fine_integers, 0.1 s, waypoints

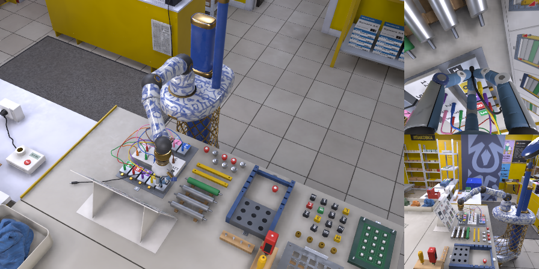R 627 228 905, 4 -5 -100, 62 -78 6, 6, tips 0 -10 145, 11 6 145, -10 6 145. Base. Camera 1518 870 2382, -62 -31 -72, -49 87 4
62719,22810,90522,29132,10133,358,644,0,-966,14474,1058,625,14491,-982,640,14525,0,0,0

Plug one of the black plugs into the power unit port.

61216,24635,95045,29055,10100,395,766,0,-1163,14472,1037,639,14475,-1077,643,14524,-23,-20,-8
